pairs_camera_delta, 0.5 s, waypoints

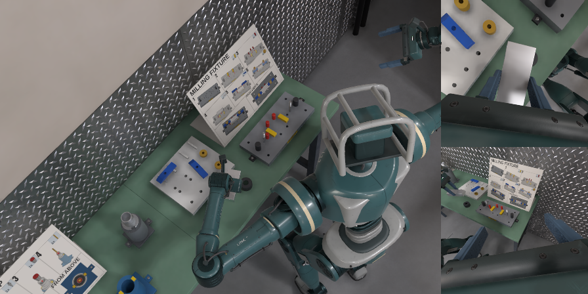R 554 -332 1630, -77 13 63, 7 -96 28, 110. L 37 141 1768, 19 13 97, 97 16 -21, 50. Base. Camera 1721, -11 -48 -87

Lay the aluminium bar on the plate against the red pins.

R: position x=+0 y=+0 z=+0 | L: position x=+101 y=-160 z=+45 rotation rx=+1.4 ry=+6.6 rz=+10.7 grip=-11 | base forward=+0 left=+0 turn_left=+0.0
